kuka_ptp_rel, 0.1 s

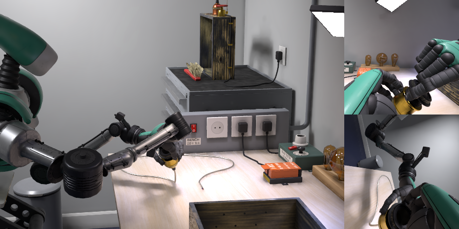R joints 84 43 -64 88 128 -64 -100, 562 -33 918, 33 53 -78, -55 78 29, 30, tips 15 15 124, 15 77 125, 6 45 63, -10 42 56, -22 42 51. L joints 27 12 -19 118 32 -48 37, 573 -9 890, 28 -78 -57, -92 -4 -39, 40, tips 16 -19 124, 21 -73 125, 4 -75 125, -12 -68 122, -28 -70 109. Torso joints 154. Camera 309 -1719 1455, 15 96 -24, 99 -16 0

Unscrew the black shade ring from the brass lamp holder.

R: PTP_REL {A1 2.12, A2 -3.08, A3 -0.43, A4 -2.97, A5 -2.80, A6 -6.79, A7 -7.63}
R: GRIP(15.3)
L: PTP_REL {A1 -0.06, A2 0.00, A3 -0.01, A4 0.01, A5 -0.02, A6 0.04, A7 -0.01}
L: GRIP(25.0)
